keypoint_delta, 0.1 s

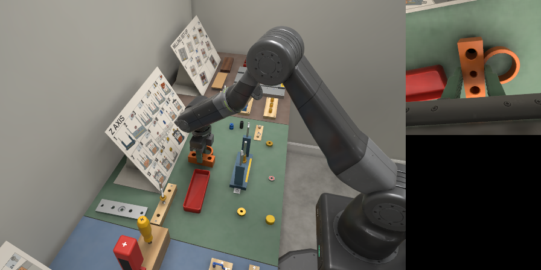R -21 771 729, 0 100 0, 32 0 95, 34. Base. Camera 811, -1 67 74, 100 2 0

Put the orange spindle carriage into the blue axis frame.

R511457497498500512501500489 B500500500
